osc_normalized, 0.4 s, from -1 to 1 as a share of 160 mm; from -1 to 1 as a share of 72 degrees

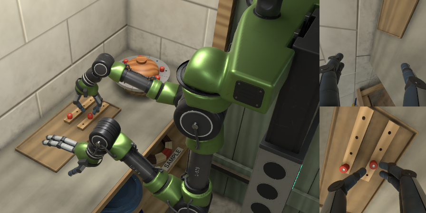R 661 -26 68, 0 0 -100, -86 -51 1, 28, tips 0 -23 146, 12 22 147, -12 22 146. L 510 307 179, 87 18 -46, -45 -9 -89, 126, tips 0 75 145, 12 -74 147, -12 -74 147. Base. Camera -177 935 1180, 35 -67 -65, -86 -50 4

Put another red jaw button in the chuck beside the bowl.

[-0.002, -0.007, -0.026, 0.000, 0.000, 0.000, 0.55, 0.000, 0.000, 0.000, 0.000, 0.000, 0.000, 0.000, 0.000, 0.000, 0.000, 0.000, 0.000, 0.000, 0.000, 0.000, -1.00, 0.000, 0.000, 0.000, 0.000, 0.000, 0.000, 0.000, 0.000, 0.000, 0.000, 0.000, 0.000]
